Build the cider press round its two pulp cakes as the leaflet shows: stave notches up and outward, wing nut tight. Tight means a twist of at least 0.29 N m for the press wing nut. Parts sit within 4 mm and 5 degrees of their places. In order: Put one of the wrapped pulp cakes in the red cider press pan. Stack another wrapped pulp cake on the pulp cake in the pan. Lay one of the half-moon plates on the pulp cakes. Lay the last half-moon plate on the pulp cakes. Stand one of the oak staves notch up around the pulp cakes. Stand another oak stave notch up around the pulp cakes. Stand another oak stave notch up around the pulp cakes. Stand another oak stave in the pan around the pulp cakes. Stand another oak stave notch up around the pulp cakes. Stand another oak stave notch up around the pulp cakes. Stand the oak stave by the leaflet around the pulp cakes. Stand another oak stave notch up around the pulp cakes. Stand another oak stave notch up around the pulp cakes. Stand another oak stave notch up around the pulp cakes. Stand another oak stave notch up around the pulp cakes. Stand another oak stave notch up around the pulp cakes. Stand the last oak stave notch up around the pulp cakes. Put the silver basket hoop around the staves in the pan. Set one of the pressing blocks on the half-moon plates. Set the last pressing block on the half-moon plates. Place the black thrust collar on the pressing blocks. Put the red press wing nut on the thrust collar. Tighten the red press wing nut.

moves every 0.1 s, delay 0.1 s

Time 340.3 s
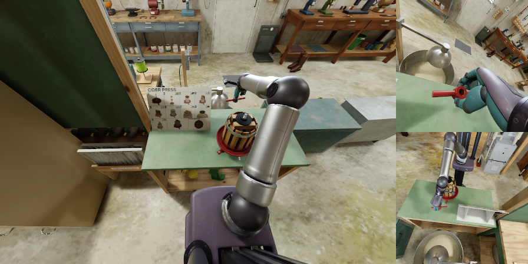C554 R564647431500600500526500597024t515526624i523565625m507565625r490542557l478541552e560559325

R497420468499484500500r500501499e520470453
R497422464499484501500
R497425459500484501500
R496436449500484501500
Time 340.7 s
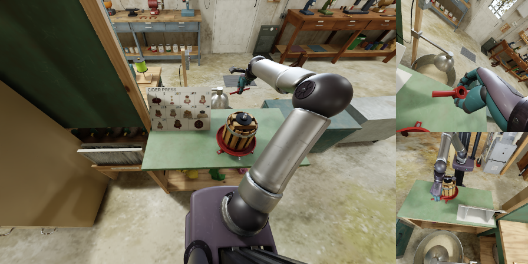C554 R563623421501600500509500600024t515525624i523565625m507565625r490543556l478542551e567549310

R494452437500485500500
R493470427499485500500
R493485420499485501500e495476429
R493494418499484501500e490480429
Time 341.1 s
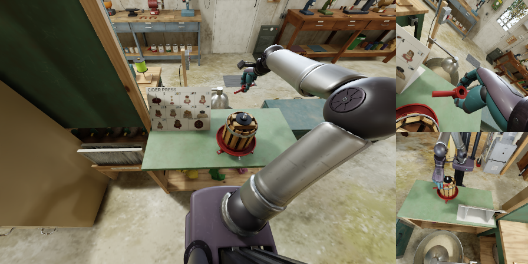C554 R561607399501600500490500600024t515525624i523565625m507565625r490543556l478542551e567537285

R494498419499485501500e478481432
R494502426499487501500e466483442
R494506437499490501500
R495511453499493501500
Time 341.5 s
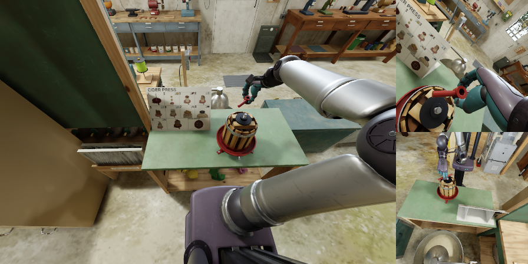C554 R559608376501600500475500597024t515525624i523565625m507565625r490543556l478542551e559531265

R497514470
R499513484
R500509492
hold
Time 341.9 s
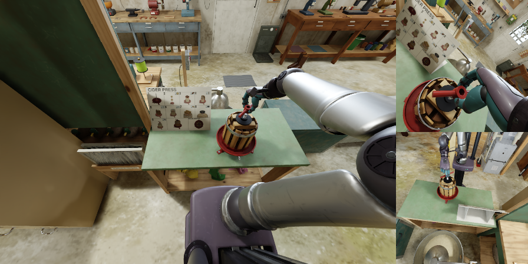C554 R559612368500600500472500596024t515525624i523565625m507565625r490543556l478542551e555530261

hold
hold
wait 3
R500502500501500498500
R501505500502499497500
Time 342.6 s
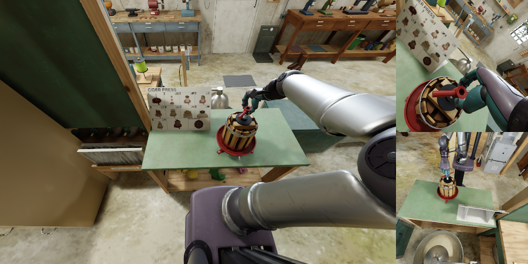C554 R559612368500600500472500596024t515525624i523565625m507565625r490543556l478542551e555530261

R500507500
R500507500
R500507500501500499500
R500506500
